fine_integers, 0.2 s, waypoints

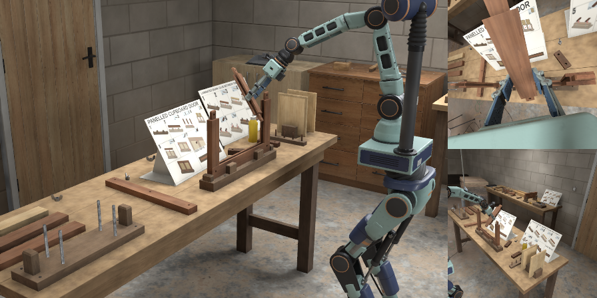R 585 204 325, 53 34 -78, 21 -94 -27, 49. Base. Camera -727 2295 905, 54 -78 -32, -82 -57 0
58507,20361,32477,-26883,-1779,-8290,4905,0,0,0

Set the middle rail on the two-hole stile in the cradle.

59336,21794,30277,-26419,-1710,-10503,3933,10,9,1
